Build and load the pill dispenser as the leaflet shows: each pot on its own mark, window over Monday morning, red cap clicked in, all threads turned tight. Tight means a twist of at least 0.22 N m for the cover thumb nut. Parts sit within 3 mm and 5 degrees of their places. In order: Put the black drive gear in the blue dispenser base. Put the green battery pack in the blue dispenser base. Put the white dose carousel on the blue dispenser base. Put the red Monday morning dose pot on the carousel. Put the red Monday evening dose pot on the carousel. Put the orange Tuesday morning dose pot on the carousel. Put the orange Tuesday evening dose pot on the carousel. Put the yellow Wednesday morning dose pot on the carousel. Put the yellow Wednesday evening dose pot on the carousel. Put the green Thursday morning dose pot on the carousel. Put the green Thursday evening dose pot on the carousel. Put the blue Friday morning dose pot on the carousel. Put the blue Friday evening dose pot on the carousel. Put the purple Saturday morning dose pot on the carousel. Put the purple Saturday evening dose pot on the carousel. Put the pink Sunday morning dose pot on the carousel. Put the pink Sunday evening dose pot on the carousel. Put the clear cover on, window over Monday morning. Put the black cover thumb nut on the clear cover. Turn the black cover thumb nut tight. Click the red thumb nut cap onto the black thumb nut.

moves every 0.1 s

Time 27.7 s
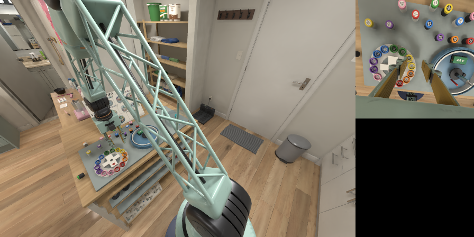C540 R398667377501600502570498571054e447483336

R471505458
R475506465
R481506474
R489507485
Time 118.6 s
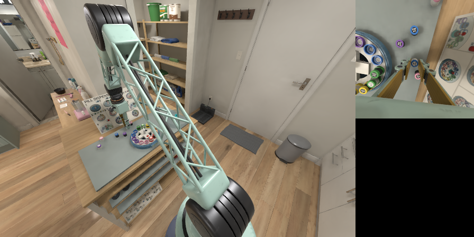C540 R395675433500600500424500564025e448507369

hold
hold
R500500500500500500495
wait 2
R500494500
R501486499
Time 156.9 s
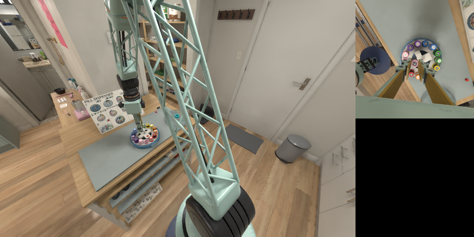C540 R440647395499600502482498598025e481466338

R522529474498499499500
R513530485
R505525494
R501515498
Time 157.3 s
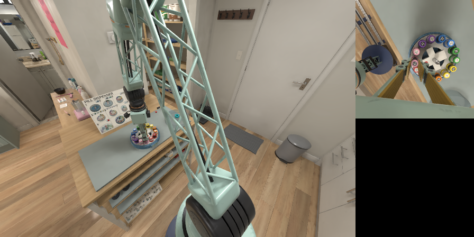C540 R446659387499600500481499598025e479469342

R501506499500499499500
R500503500
R500501500500500500500
hold
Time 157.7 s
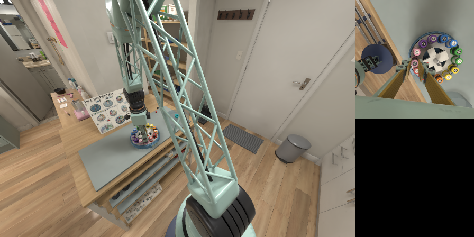C540 R446661387500600500480500598025e478471343

hold
hold
R500503500
R499506499
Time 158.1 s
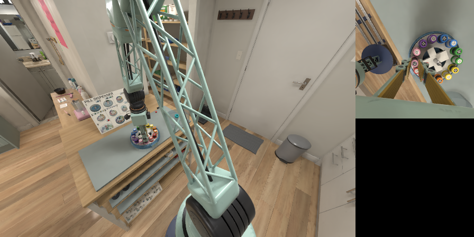C540 R446661387500600500481500598025e477471344

R499508499
R500507500
R500507500
R500506500
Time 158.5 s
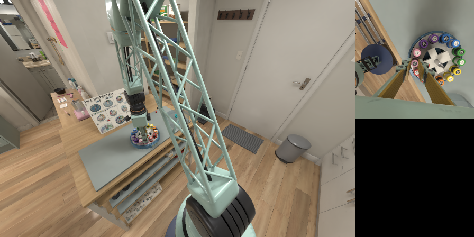C540 R446664387500600500481500598025e476473346

R500504500
R500502500500500500511
R500501500
hold
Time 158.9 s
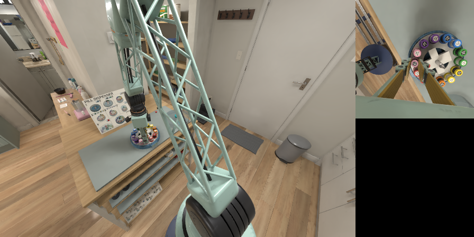C540 R446666386500600500481500598030e475474347

hold
R500499500
R500493500
R501486502500500500530
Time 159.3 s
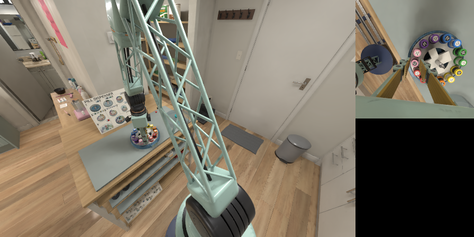C540 R446665386500600500481500598036e476473346

R508481510500501500500
R516481521500503500500
R524485532500507500500
R528490539500510500500
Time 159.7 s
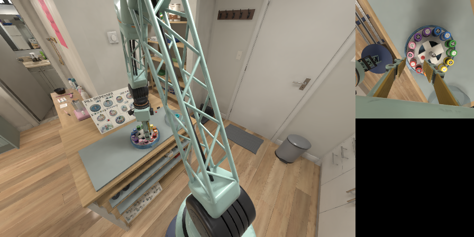C540 R452657395499600500486499599066e484469345

R531495543500512499500
R533497544500513499500
R533499543501513499500
R533501543501513499500
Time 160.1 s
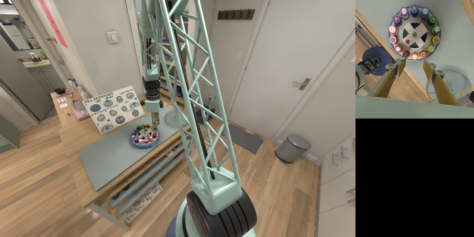C540 R466655412499600499504501600066e493472354

R532501543502513499500
R532502544502513498500
R532502544502512498500
R532503544501513499500
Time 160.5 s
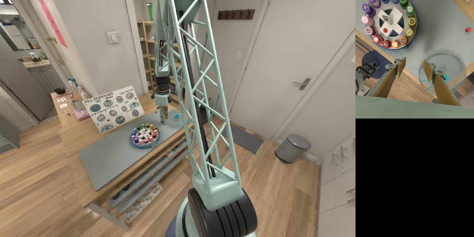C540 R480655431499600499522501597066e502476364

R533503544501513499500
R532503543502513499500
R531503542502512498500
R530503541502510498500
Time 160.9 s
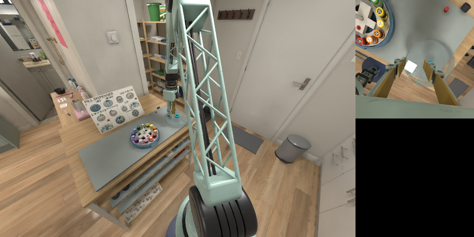C540 R494656449499600499540502591066e510483374

R525505535502507499500
R520506528502504499500
R512507517
R505507508
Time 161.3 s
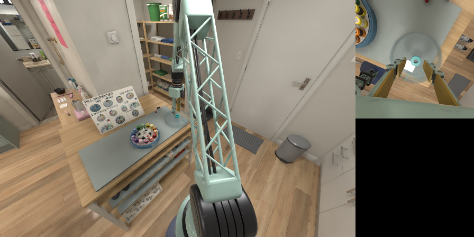C540 R502658460499600498547502588066e515488381

R501505501
hold
hold
hold
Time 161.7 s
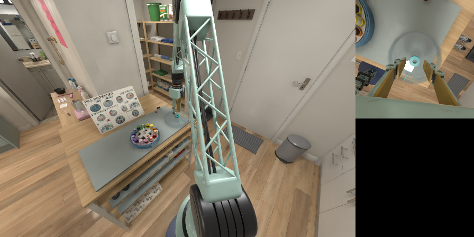C540 R503660461500600500547500588066e515489381

hold
R500507500
R500513500
R500516500
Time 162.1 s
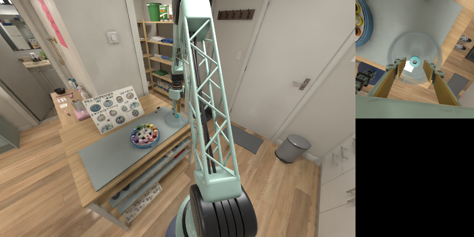C540 R503662461500600500547500588066e514490383

R500513500
R500508500
R500505500
hold
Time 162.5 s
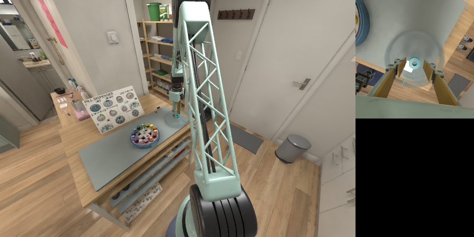C540 R503666461500600500547500588066e514492385

R500501500500500500472
hold
hold
hold
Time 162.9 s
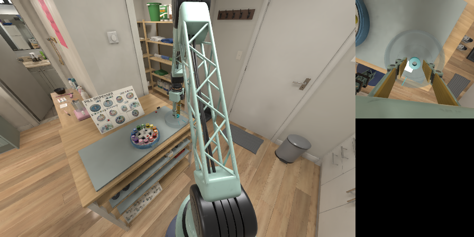C540 R503667461500600500547500588053e514493385

hold
hold
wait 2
R500493500
R500484499
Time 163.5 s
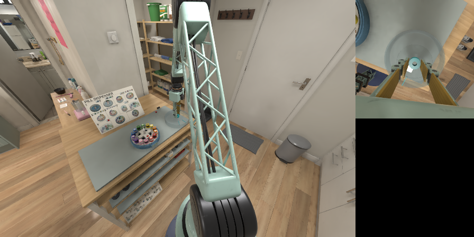C540 R503666461500600500547500588043e514492384

R496470496500499500500
R491459492500498500500
R483455485500496500500
R475459478500495500500
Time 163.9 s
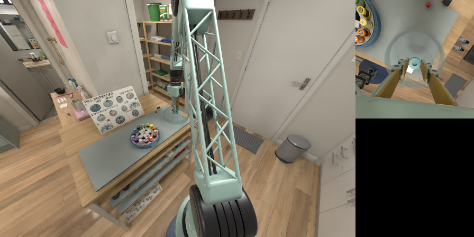C540 R499651458500600501544499590043e513483374

R468468472499494500500
R464475469498494500500
R461483466498494500500
R459488465498494500500
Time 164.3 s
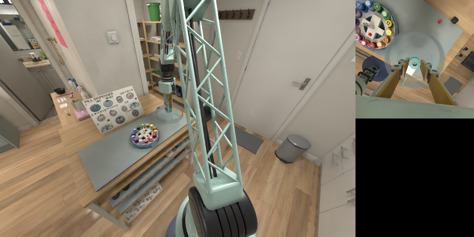C540 R484640445500600501536499593043e506474361

R459492464499493501500
R459495465499493501500
R459497464498494501500
R458499464498494501500
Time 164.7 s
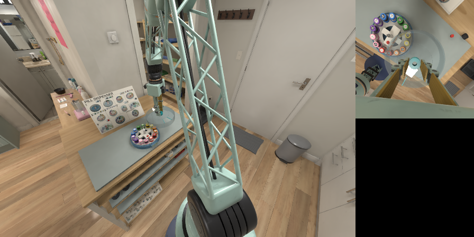C540 R467637430501600502527498596043e498469351

R458501464498494501500
R458503464498494501500
R459506465499494502500
R462509467499495502500
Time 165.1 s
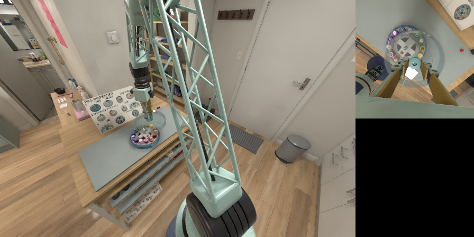C540 R449638415501600501519498598043e488467344

R469514473
R478518482498498501500
R488517490
R496512496
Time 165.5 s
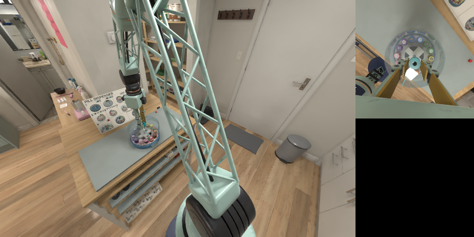C540 R440645407501600501515499599043e481470343

R500506499
hold
R500500500
hold
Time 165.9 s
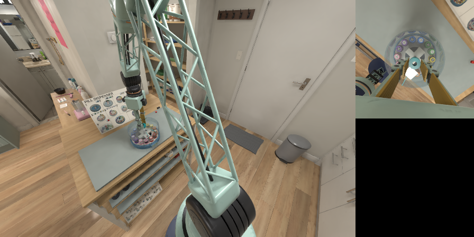C540 R439647407500600500515500599043e481470345

hold
hold
R499505501
R498512501
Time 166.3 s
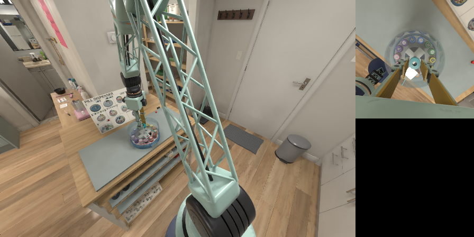C540 R439648407500600500515500599043e480471345

R498515501
R499513500
R500512500
R500511500
